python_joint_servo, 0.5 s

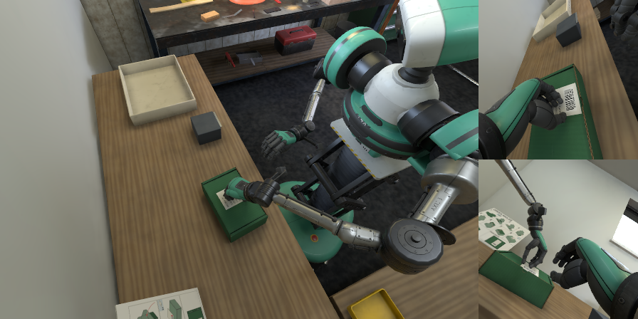R joints -30 41 -28 133 73 33 -62, 362 -99 139, 85 25 -47, 45 14 88, 15, tips 15 32 124, 22 62 125, 4 62 125, -12 63 121, -27 65 109. L joints 87 30 -101 87 91 -39 -9, 515 -14 90, -1 0 -100, -43 90 0, 19, tips 15 -30 124, 21 -64 125, 4 -64 125, -12 -64 121, -27 -66 110. Torso joints 291. Base. Camera 681 317 867, -24 -51 -83, -92 38 3
right.servo_j([-0.519, 0.713, -0.494, 2.320, 1.280, 0.581, -1.085])
right.gripper.move(0.015)
right.move_thumb(0.015, 0.032, 0.124)
right.move_index(0.022, 0.062, 0.125)
right.move_middle(0.004, 0.062, 0.125)
right.move_ring(-0.012, 0.063, 0.121)
right.move_little(-0.027, 0.065, 0.109)
left.servo_j([1.515, 0.526, -1.757, 1.525, 1.580, -0.676, -0.165])
left.gripper.move(0.019)
left.move_thumb(0.015, -0.030, 0.124)
left.move_index(0.021, -0.064, 0.125)
left.move_middle(0.004, -0.064, 0.125)
left.move_ring(-0.012, -0.064, 0.121)
left.move_little(-0.027, -0.066, 0.110)
torso.move(0.291)
base.move(0.000, 0.000, 0.000)

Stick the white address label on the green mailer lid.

right.servo_j([-0.520, 0.712, -0.494, 2.322, 1.280, 0.580, -1.088])
left.servo_j([1.593, 0.683, -1.742, 1.724, 1.590, -0.735, -0.116])
left.move_little(-0.027, -0.067, 0.110)
